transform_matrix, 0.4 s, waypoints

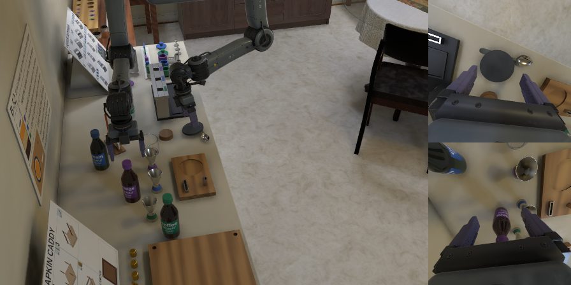R 470 -275 155, 0 0 -100, 0 100 0, 94. L 187 -15 64, 10 16 -98, 97 18 13, 94. Base. Camera 1823 -205 1251, -77 13 -62, 19 98 -3
right matrix: -1.000 0.000 -0.001 0.470 0.000 1.000 0.000 -0.275 0.001 0.000 -1.000 0.155; gripper: 0.094
left matrix: -0.201 0.975 0.098 0.187 0.970 0.184 0.158 -0.015 0.136 0.127 -0.983 0.064; gripper: 0.094
base: 0.000 0.000 0.000

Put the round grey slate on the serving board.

right matrix: -1.000 0.000 0.000 0.470 0.000 1.000 0.000 -0.274 0.000 0.000 -1.000 0.155
left matrix: -0.182 0.979 0.095 0.182 0.974 0.166 0.156 -0.016 0.137 0.121 -0.983 0.063
